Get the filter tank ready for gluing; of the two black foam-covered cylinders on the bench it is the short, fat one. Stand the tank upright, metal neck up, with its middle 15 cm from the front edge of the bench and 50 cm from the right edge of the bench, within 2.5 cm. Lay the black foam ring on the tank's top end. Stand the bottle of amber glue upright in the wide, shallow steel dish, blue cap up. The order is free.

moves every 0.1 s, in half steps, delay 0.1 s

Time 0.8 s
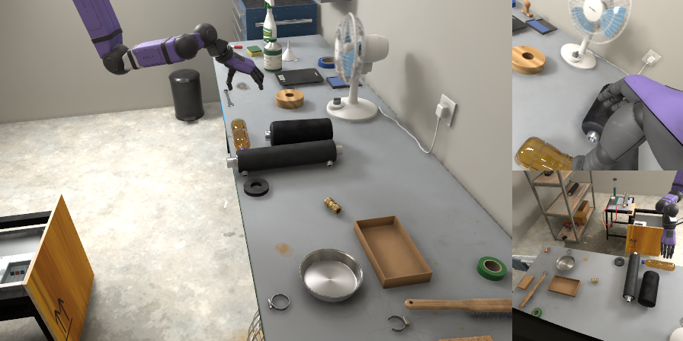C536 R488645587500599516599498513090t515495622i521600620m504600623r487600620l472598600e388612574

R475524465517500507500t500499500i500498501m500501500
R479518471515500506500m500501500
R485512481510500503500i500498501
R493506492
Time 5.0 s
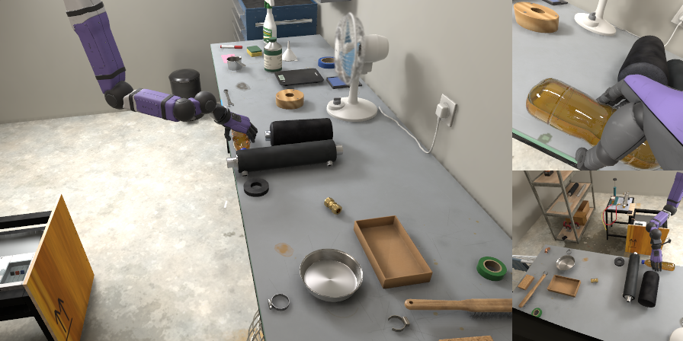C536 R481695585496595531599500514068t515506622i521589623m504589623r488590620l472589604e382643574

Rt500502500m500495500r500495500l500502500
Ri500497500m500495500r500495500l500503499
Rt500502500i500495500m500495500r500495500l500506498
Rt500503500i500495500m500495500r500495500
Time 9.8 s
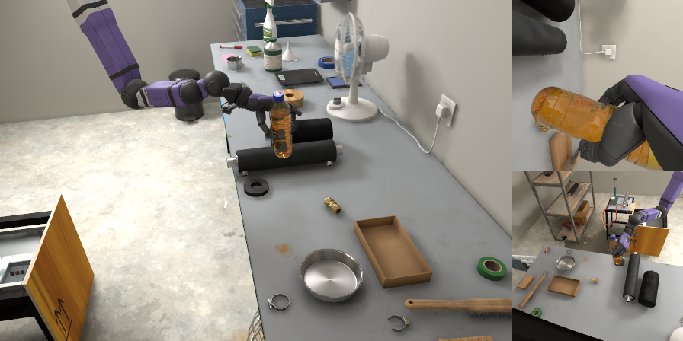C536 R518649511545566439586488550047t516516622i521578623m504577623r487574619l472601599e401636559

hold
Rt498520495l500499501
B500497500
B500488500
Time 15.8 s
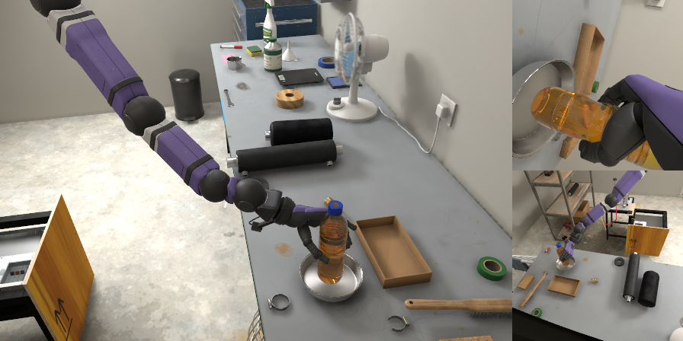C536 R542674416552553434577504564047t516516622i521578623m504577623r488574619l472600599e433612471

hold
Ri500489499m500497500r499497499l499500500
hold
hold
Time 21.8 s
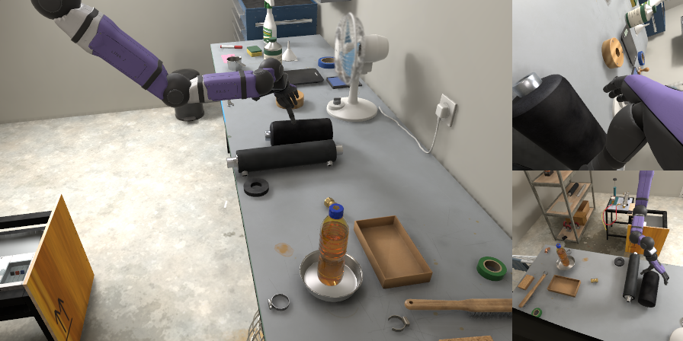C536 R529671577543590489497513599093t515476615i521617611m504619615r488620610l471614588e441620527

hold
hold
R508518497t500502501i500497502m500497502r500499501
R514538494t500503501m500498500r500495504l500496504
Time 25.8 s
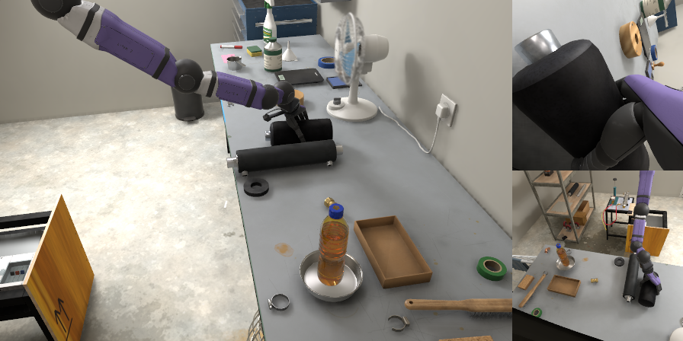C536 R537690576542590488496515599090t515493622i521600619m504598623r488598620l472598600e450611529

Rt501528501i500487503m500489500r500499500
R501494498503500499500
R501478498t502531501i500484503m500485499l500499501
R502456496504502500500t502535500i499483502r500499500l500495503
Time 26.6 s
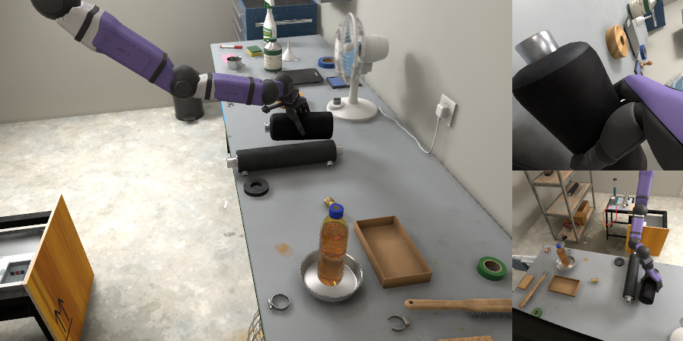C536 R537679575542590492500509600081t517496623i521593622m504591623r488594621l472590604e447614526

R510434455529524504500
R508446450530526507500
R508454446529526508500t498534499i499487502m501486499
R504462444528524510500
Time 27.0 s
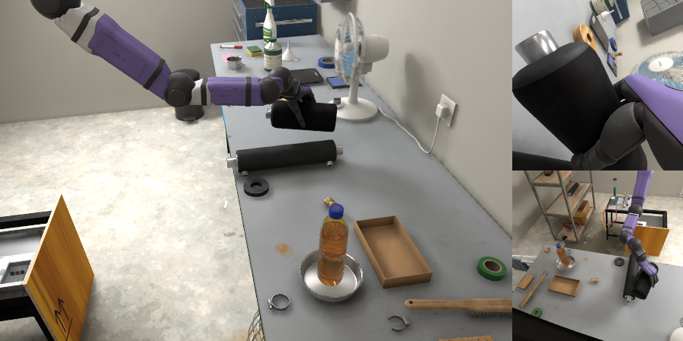C536 R539665566539592503517490598080t517497623i521593622m504591623r488594621l472590604e445617518

R504468439528524512500
R504474437528524512500
R502480436528524512500
R498484434528524512500
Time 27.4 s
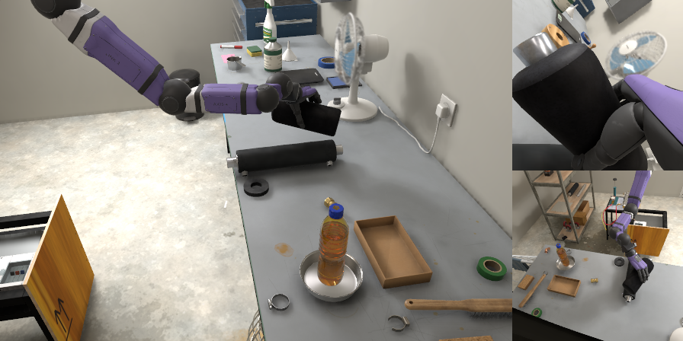C536 R539659555534593515535472589081t516496623i521594622m504590623r488594621l472590604e443618510

R499486432525526513500t499534499i500487502m500488500
R497488431525526513500
R497492431527526514500
R496496430527524514500
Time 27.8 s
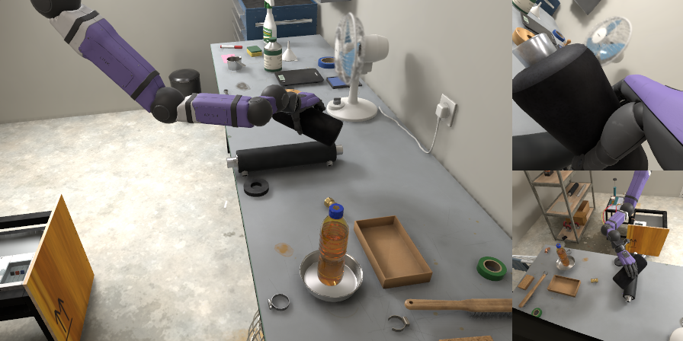C536 R539656541529592527554461575081t515496623i521593622m504590624r488594621l472590604e439621502

R496496430525524513500
R493498431526526511500
R491500430528526512500t501534499i499488502
R491500430527524514500
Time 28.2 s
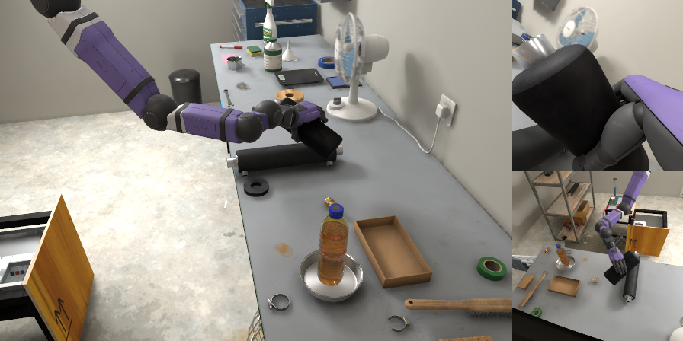C536 R537656527527588540570454555081t514496623i521593622m504590624r488594621l472590604e435623496

R494498429525524513500
R492500428525526513500
R488504428527526514500
R489504429528526512500t503534499
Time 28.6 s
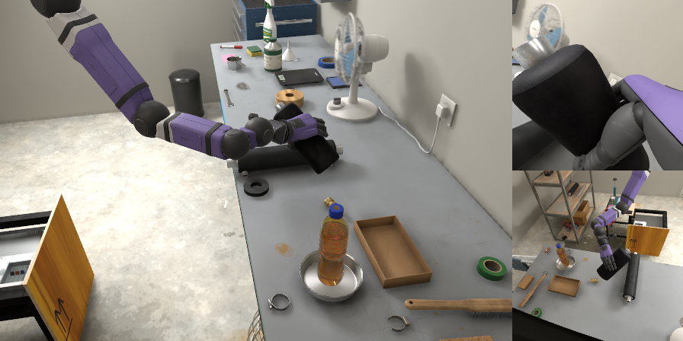C536 R535657513527582551582453532081t514496623i521593622m504590624r488594621l472590604e430625491

R489502429528524512500
R489504431526524511500
R489502429525526513500
R488506433527526514500
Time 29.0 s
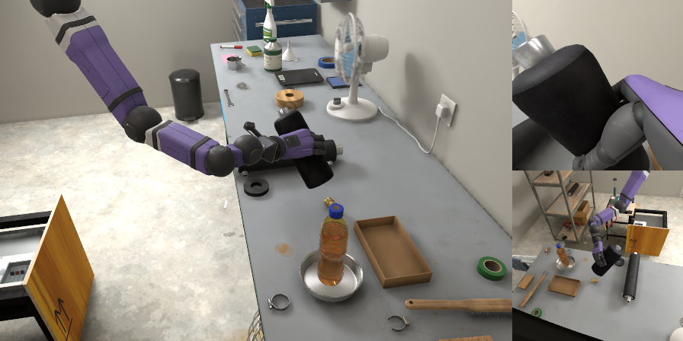C536 R533657499531573561590456507081t514496623i521593622m504590624r488594621l472590604e426626486

R488506433528524512500
R489508434528524512500t504534499i499489502
R491508435525524513500
R489510438525526513500
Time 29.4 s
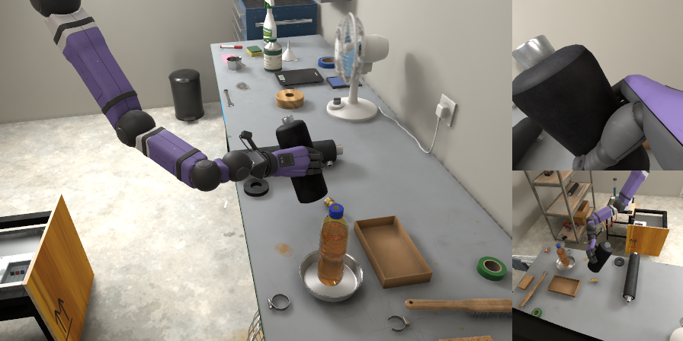C536 R531659485536563569592466483081t514496623i521594622m504590624r488594621l472590604e422626482

R490512441527526514500
R488514444528524512500
R492514451524522510500
R492516455521522511500
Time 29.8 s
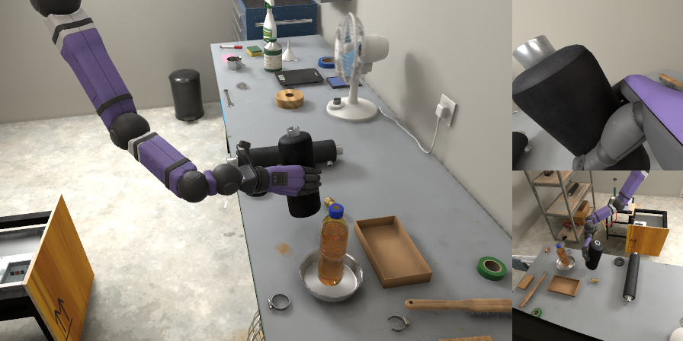C536 R528662473543553573590480461081t514496623i520594622m503590624r488594621l472590604e418627480

R493518465520520510500
R493518469518516509500
R495516475514514507500
R496516482512512506500t506534499
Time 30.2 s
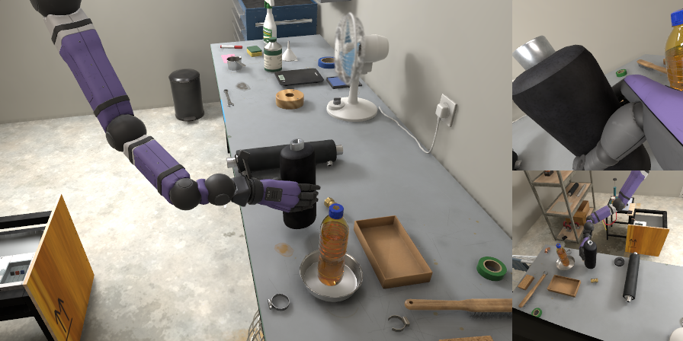C536 R527666465550545574584493447081t513496623i520594622m503590624r488594621l472590604e416628479

R497518489509510505500
R499516493505506503500
hold
hold
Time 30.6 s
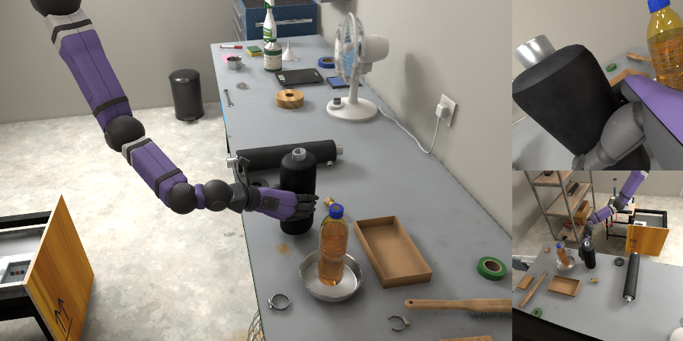C536 R526669463554542573581500441081t514496623i520594622m503590624r488594621l472590604e415629480

R501496498500500500500
hold
R501504498503500499500
R501518498504500497500
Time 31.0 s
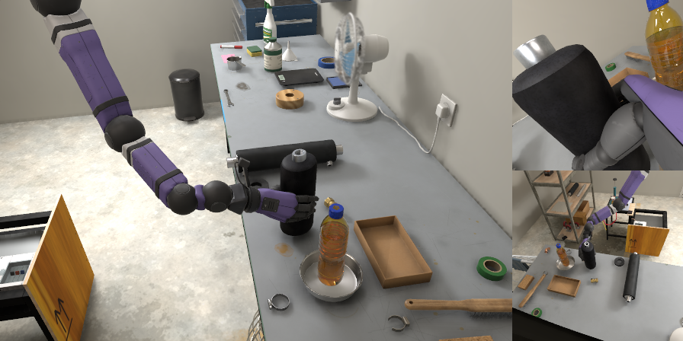C536 R526670463554542573580501440081t515496623i520594622m503590624r488594621l472590604e415628480

R501526498
R501522498
R501514498
R503508499
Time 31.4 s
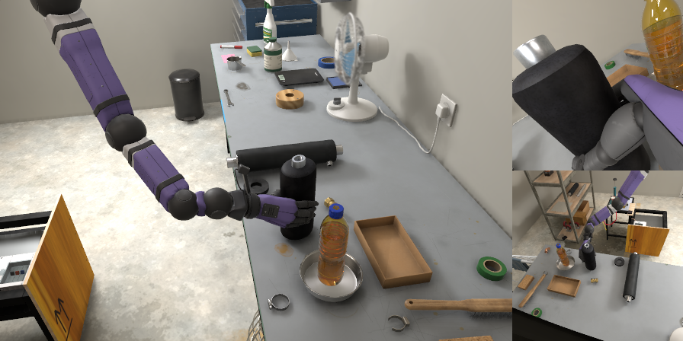C536 R526674462554540574580501440081t515496623i520594622m503590624r488594621l472590604e417627478

R500504500
R500504500500500500500
hold
hold
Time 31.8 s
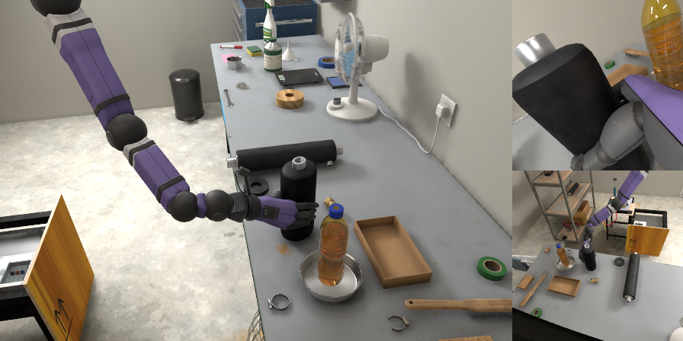C536 R526675462555540574580500440081t516496623i520594622m504590624r488594621l472590604e417626477

Rt501534499m500489499
R499504502t500517501i500495501m500494500
Rt500501500i499500500m499500500
Rt500499500i500501500m500502500r500502500l500501499
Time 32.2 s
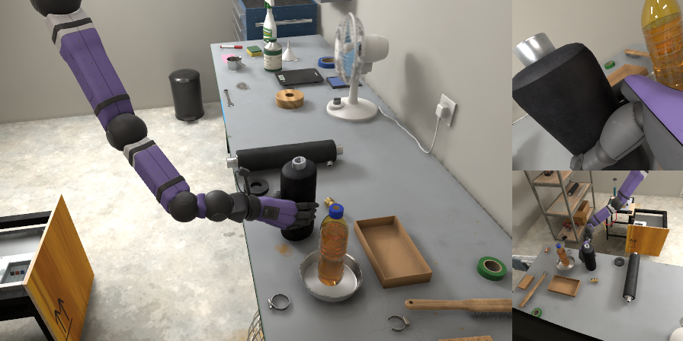C536 R526675462555540574580500440081t517495623i521594622m504590624r488594621l472590604e417626477

Rt500498500i500502499m500503500r500503500l500503499
Rt500498499i500502499m500503500r500502501l500504498
Rt499493497i500509497m500512499r500509499l500509496
Rt502484492i500516492m500521494r500515494l500518489
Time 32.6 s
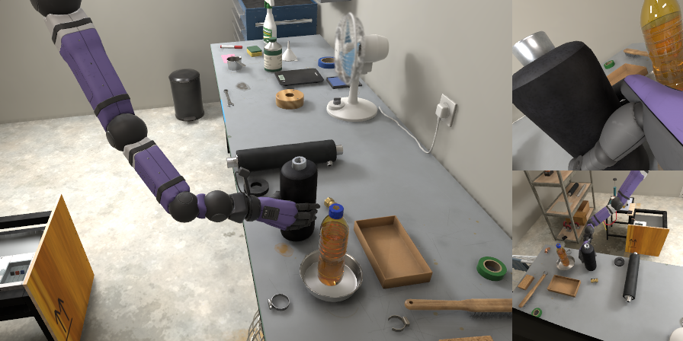C536 R526676462555540574580500440089t518491622i521598621m504593624r488597621l472592603e417626477

R502500501t498481490i500519489m500521491r500518491l500517489
Rt497487495i500512492r500514492
Rt497499499i500504497m500506496l500505496
Rt498505502l500503497
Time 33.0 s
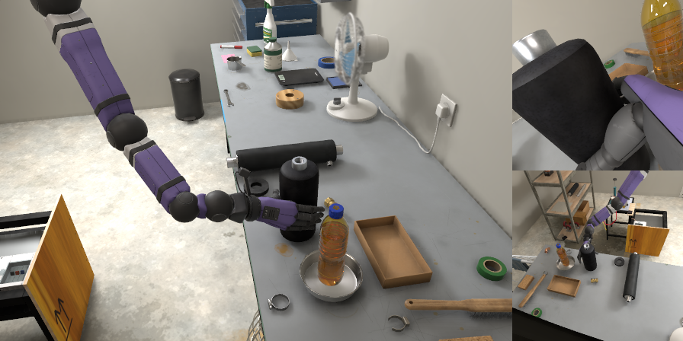C536 R526676462554540574580500441093t516471614i521617611m504616616r488615613l472610592e418626477

R500500500t499505501
Rt500501500
hold
hold
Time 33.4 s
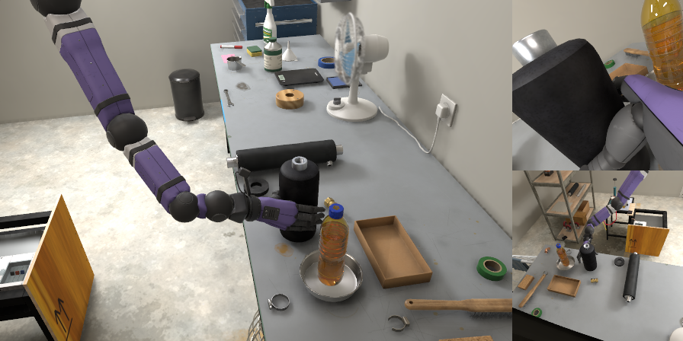C536 R526676462554540574580500440093t515477616i521617611m504618615r488618612l472613589e418626477

R490494488
R480486474
R468480457497502501500
R463478454494502503500
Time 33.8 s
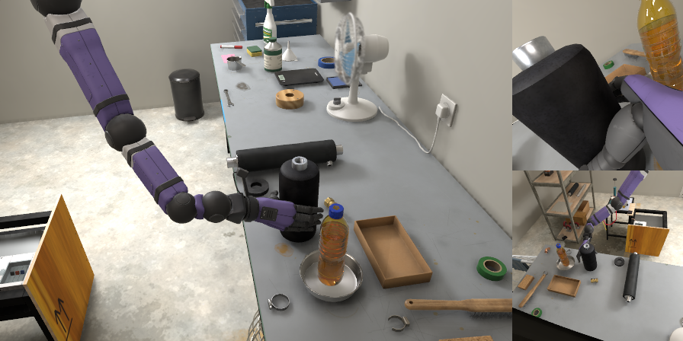C536 R525675461554540574580500441093t515476616i521617611m504618615r488618612l472613589e416626476

R456482459484506510500
R453488469477508513500
R452496489473510517500
R453500500470508518500
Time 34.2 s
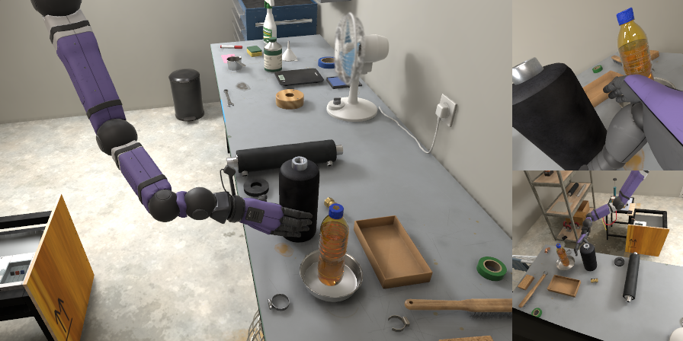C536 R516671451555550567578499437093t515476616i521617611m504618615r488618612l472613589e409631479

R454506515470508518500
R456510520470506518500
R457512527472506519500
R458512528472504519500
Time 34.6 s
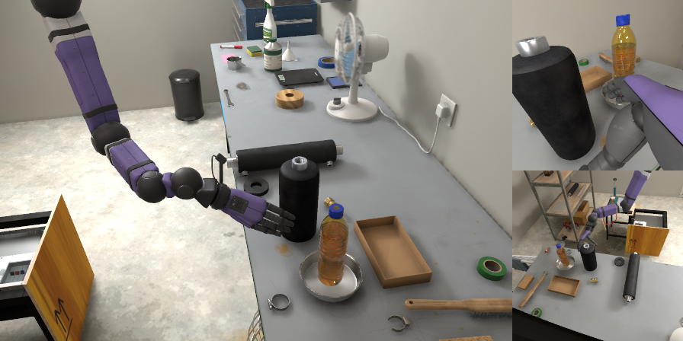C536 R507672452551568553575496434093t515476616i521617611m504618615r488618612l472613589e400638491

R459512531474504520500
R465508529476502519500
R472506528479500518500
R478506525481500515500
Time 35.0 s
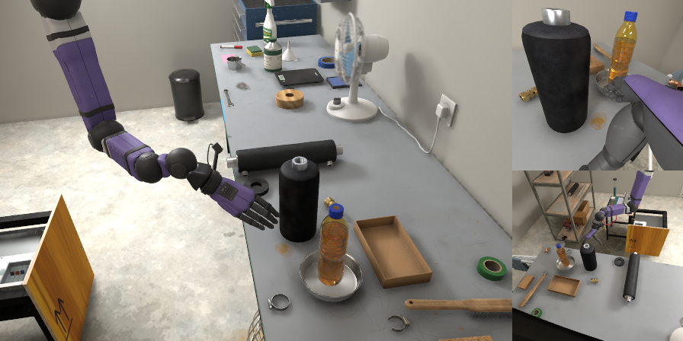C536 R497675458540585535574493433093t515476616i521617611m504618615r488618612l472613589e392642503

R484506523484500514500
R489506521486498513500
R496502516490498511500
R497502514492498507500
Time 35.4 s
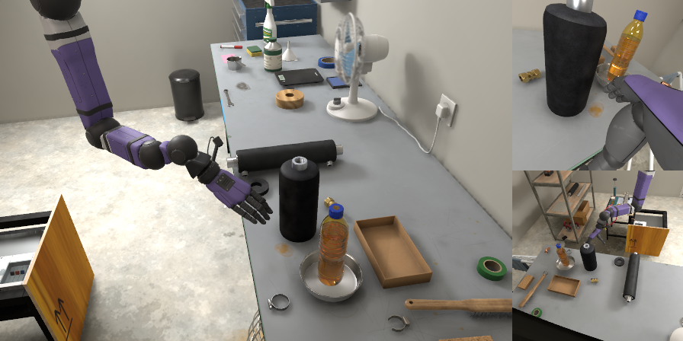C536 R493677462531591526574493433093t515476616i521617611m504618615r488618612l472613589e388643509

R498502508495498504500
hold
hold
hold
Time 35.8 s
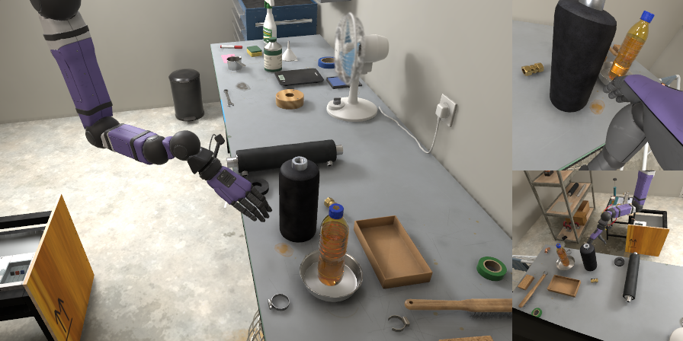C536 R492677464527594522576494435093t515476616i521617611m504618615r488618612l472613589e388643511

B500502500
R500500500 B500509500
B500523500
B500539500
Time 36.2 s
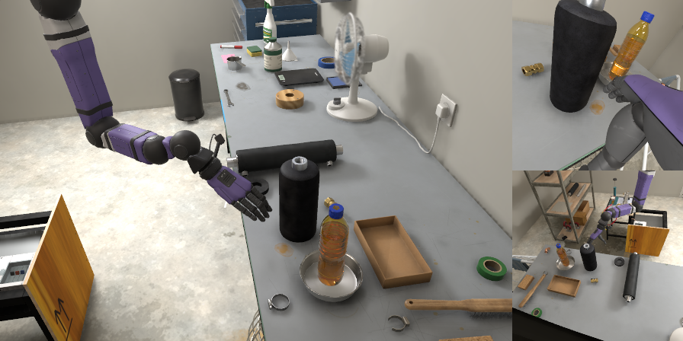C536 R492677465527594522576494435093t515476616i521617611m504618615r488618612l472613589e387643512

B500551500
B499557500
B499557500
B500551499
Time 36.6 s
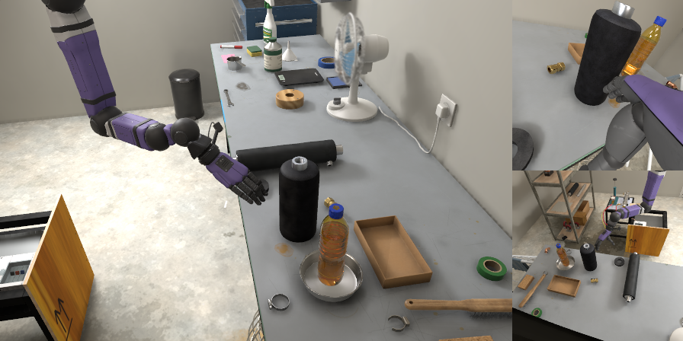C536 R489677484527594522576494435093t515476616i521617611m504618615r488618612l472613589e384643531

B500540499
B500524500
hold
hold
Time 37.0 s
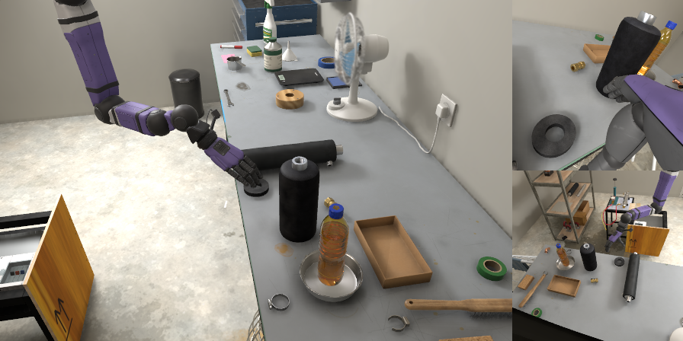C536 R486677501527594522576494435093t515476616i521617611m504618615r488618612l472613589e382643548

hold
hold
hold
hold
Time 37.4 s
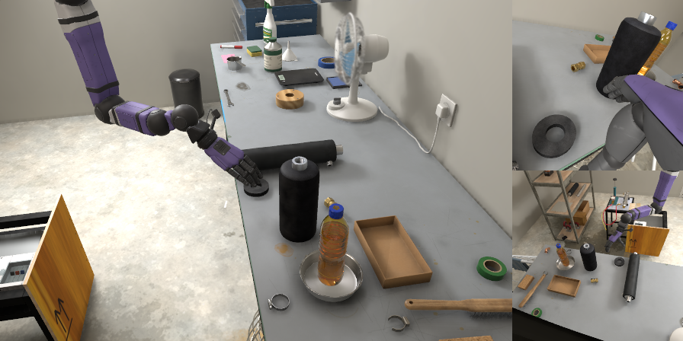C536 R487677501527594522576494435093t515476616i521617611m504618615r488618612l472613589e382643548

R503502508495498504500t500506502i500492505m500493505r500493505l500493506
R505506516488496510500t500512506i500487508m500488508r500488508l500489509
R513510527485492515500t500512506r500490506
R522512532484490519500r500493503
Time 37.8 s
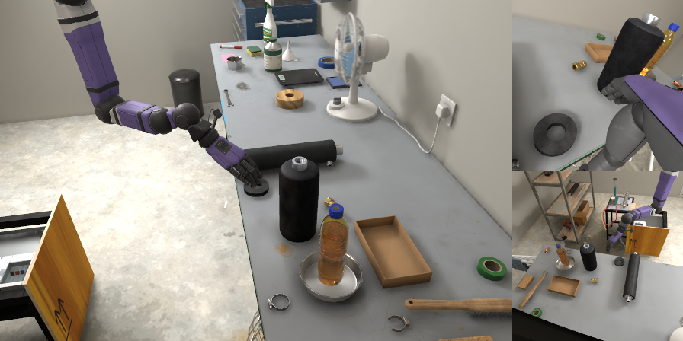C536 R487678502523595519577494436093t515481618i521610616m504612620r488613616l472607594e382644548

R531514532482488518500t500503501
R534516534482488518500t500501500m500499500
R530518529485490517500
R529514526485492515500
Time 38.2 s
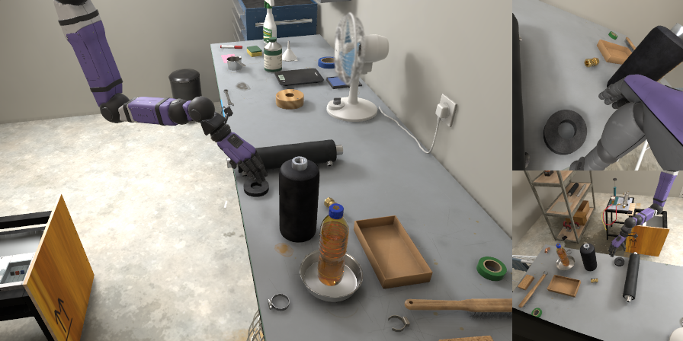C536 R492681508510599509582497443093t515489622i521604619m504606623r488606619l472602598e387643549

R521518520489494512500
R515520515491496509500
R506514505
hold
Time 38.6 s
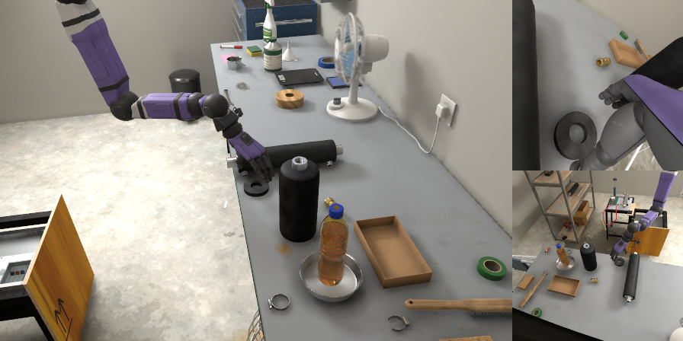C536 R496685513501600501585500448093t515489622i521604619m504605623r488606619l472602598e394642550

hold
hold
hold
R499500497
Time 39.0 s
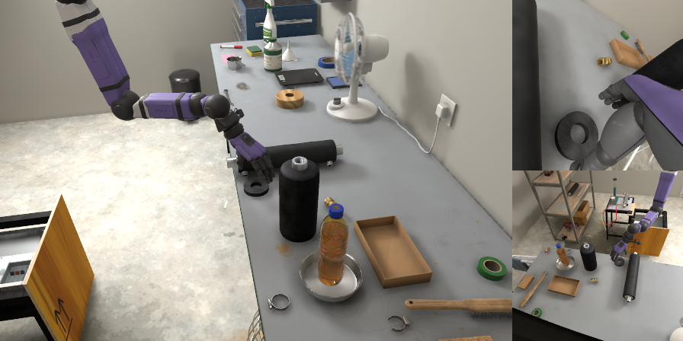C536 R496685513500600500585500448093t515489622i521604619m504605623r488606619l472602598e394642550

hold
hold
hold
R499520502t500503501i500498501m500497500r500497500l500498501
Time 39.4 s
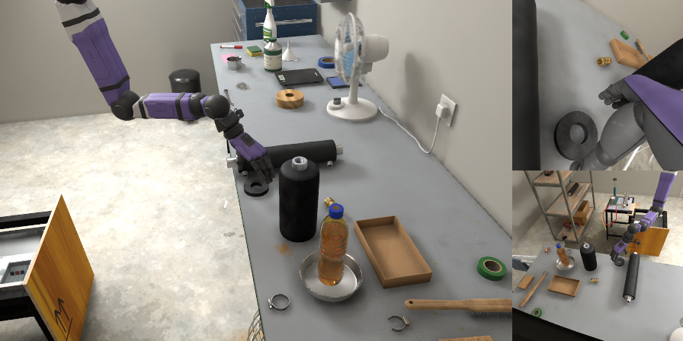C536 R496685512500600500585500448093t515489622i521604619m504605623r488606619l472602598e394642550

R501538503t500507501i500497501m500498500
R499548502t500503500i500498501m500498500
R500542500t500508501i500495501m500497500
R500536500t500498500i501500500m500499500l500499501
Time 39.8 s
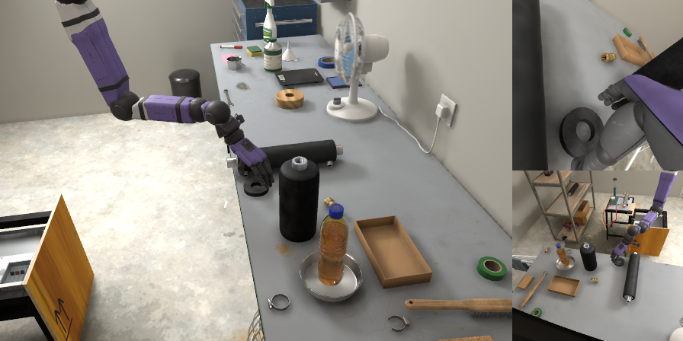C536 R496692513500600500585500448093t515494622i521601620m504603623r488603619l472600599e393642550

R500528500
R502520501500500500500l501500500
R500514500i500501500l500501500
R500508500
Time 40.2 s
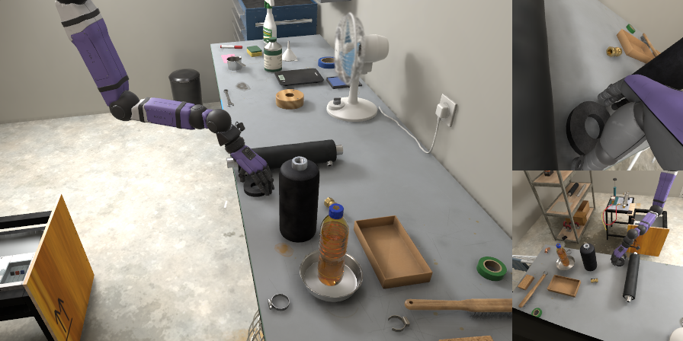C536 R496698513500600500585500448093t515493622i522601620m504602623r488603619l472600600e393642550

hold
hold
hold
Rt501510499i500491502m500491500r499495501l500493504
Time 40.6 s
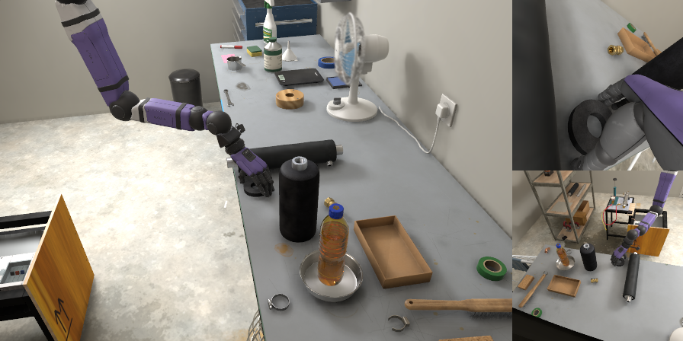C536 R496699513500600500585500447093t515492622i521601620m504602623r488603619l472600599e393642550

hold
Rt501511499m500492500r500495500
Rt501511499i500496501r500497500
Rt501503500i499496501r500496500
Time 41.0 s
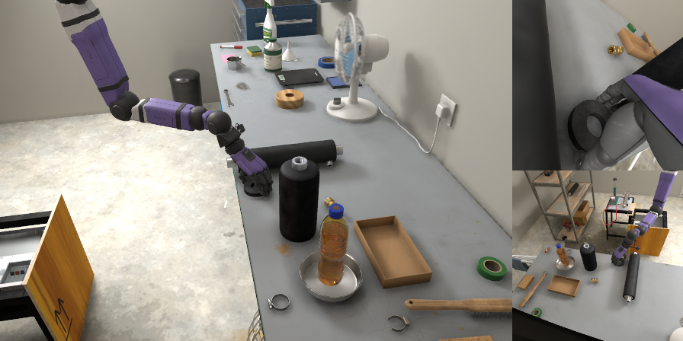C536 R496699513500600500585500448078t516501622i521594622m504595623r487598620l472594602e393642550

Rt500499501i500498501r500496500
Rt500496501i500501500
Rt499496501
Rt499497500
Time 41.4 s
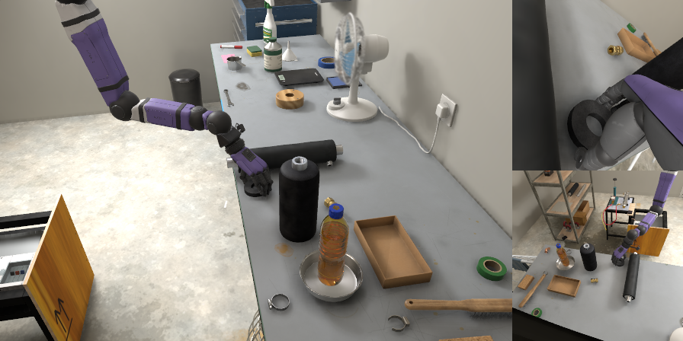C536 R496699513500600500585500448073t516504622i521592622m504593623r487593620l472593603e393642550

hold
hold
R500490500t499501500
R500480500t499503500
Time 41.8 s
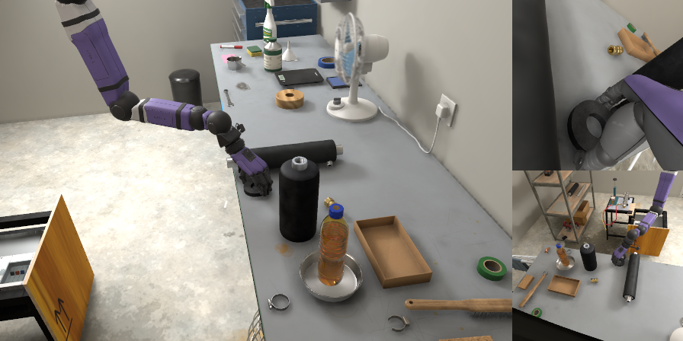C536 R496699513500600500585500447076t516501622i521593622m504593623r487593620l472593603e393642550

R500472500t500502500
R500470500t501501500
R500470500
R500474500
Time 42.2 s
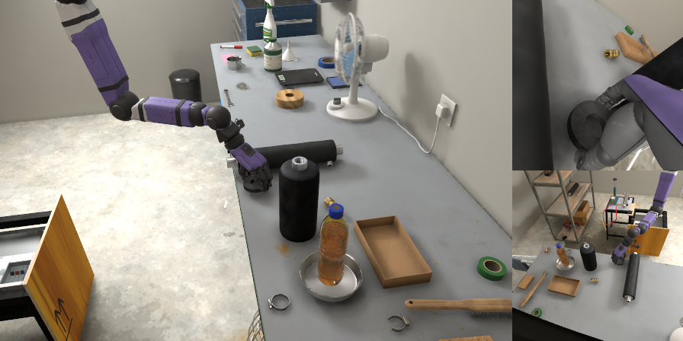C536 R496694513500600500585500448075t516503622i521593622m504593623r487593620l472593603e393642550

R500486500
hold
hold
R501478498
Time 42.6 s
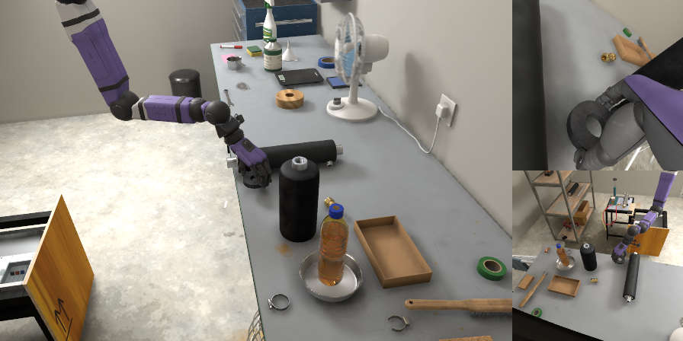C536 R496690513500600500585500448075t516502622i521593622m504593623r487593620l472593603e393642550

R504456497
R511438492499502497500
R515430488500502496500
R522418480499502493500
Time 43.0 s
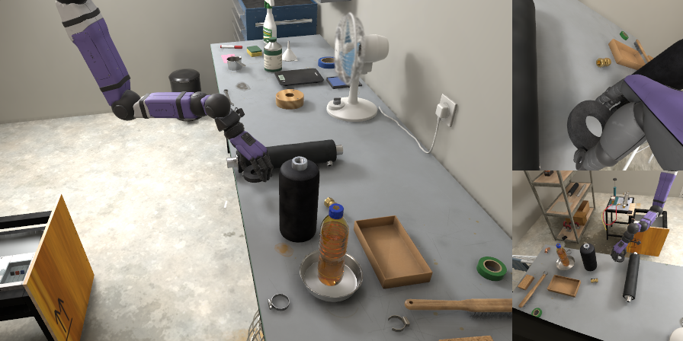C536 R497683512501600500585499447075t516502622i521593622m504593623r487593620l472593603e395641550

R530410473498504490500
R535406467498504490500
R537406463498504490500
R540408458498504490500
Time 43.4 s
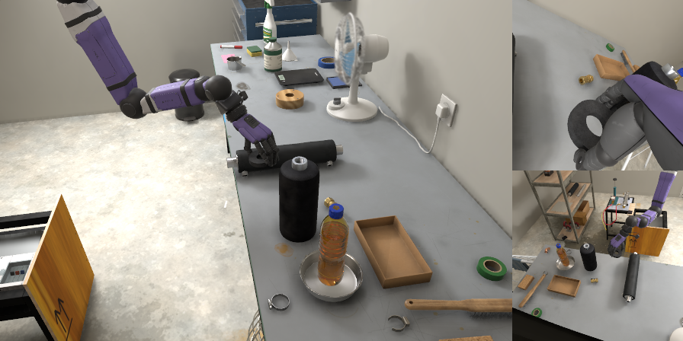C536 R503665507507600499583493445075t516502622i521593622m504593623r487593620l472593603e404639548

R539414455499504493500
R541418447498506495500
R543422439498508495500
R541432429501508498500
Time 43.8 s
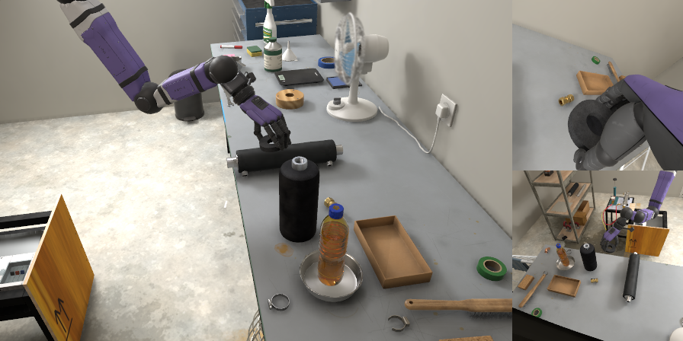C536 R512646497513599498581488443075t516502622i521593622m504593623r487593620l472593603e418632543

R539442421501510503500
R536454417500512504500
R535468419501512507500
R527482422502512510500
